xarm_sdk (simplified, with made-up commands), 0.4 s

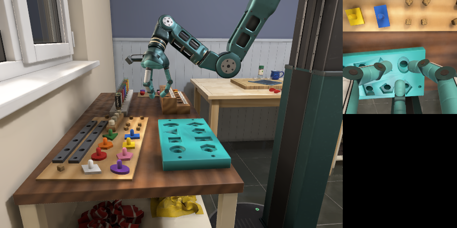R 483 -11 964, -1 0 -100, -59 -81 0, 30, tips 0 -23 153, 20 12 152, -20 12 152. Base. Camera 517 827 1154, -10 -95 -31, -99 11 1
arm.set_servo_cartesian([483.1, -11.3, 963.7, 179.8, 0.5, -36.0])
arm.set_gripper_position(173)
arm.move_thumb(0.0, -23.2, 152.6)
arm.move_index(20.2, 11.7, 152.5)
arm.move_middle(-20.2, 11.7, 152.5)
base.move(0.0, 0.0, 0.0)

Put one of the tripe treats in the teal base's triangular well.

arm.set_servo_cartesian([524.1, -25.6, 897.6, 180.2, 0.0, -18.0])
arm.set_gripper_position(171)
arm.move_thumb(0.0, -23.8, 152.7)
arm.move_index(19.7, 11.5, 152.9)
arm.move_middle(-19.7, 11.5, 152.9)
base.move(0.1, 0.0, 0.0)
